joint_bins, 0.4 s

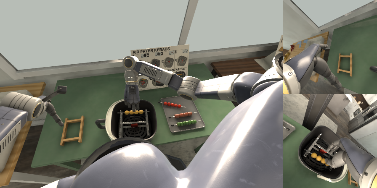R joints -11 49 -32 54 60 -111 -111, 424 45 968, 2 3 -100, -91 41 0, 24, tips 15 28 124, 24 66 125, 6 66 125, -10 41 66, -21 39 59. L joints 77 100 -109 100 67 -42 52, 503 403 1073, 0 0 -100, -97 -25 0, 96, tips 17 30 115, 23 -122 116, 4 -123 122, -14 -122 116, -34 -117 93. Torso joints 704. Base. Camera 79 195 1573, 53 -29 -80, -48 -88 0

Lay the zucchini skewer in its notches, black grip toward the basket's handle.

216 114 45 218 184 117 163 64 128 128 128 128 128 128 128 128 128 128 128 128 128 128 128 128 127 127 128 127 129 128 255 128 128 128 128 128 128 128 128 128 128 128 128 128 128 128 129 128 128 128
